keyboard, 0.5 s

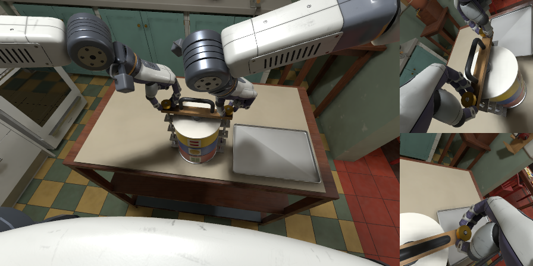R 80 359 323, 0 100 0, 78 0 63, 23, tips 15 26 124, 24 64 125, 6 64 125, -10 43 56, -22 41 51. L -95 360 344, 0 100 0, -86 0 -52, 22, tips 15 -27 124, 24 -64 126, 6 -65 126, -10 -43 56, -22 -42 51. Base. Head 7 56. Camera 602, 0 83 56, 100 0 0

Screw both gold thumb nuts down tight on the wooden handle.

R> s1 e14 z9 thumb -1 -12 1 index 0 8 0 middle 0 9 2 L> z14 thumb 0 11 1 index 0 -11 1 middle 0 -9 1 ring 0 2 4 little 0 2 2
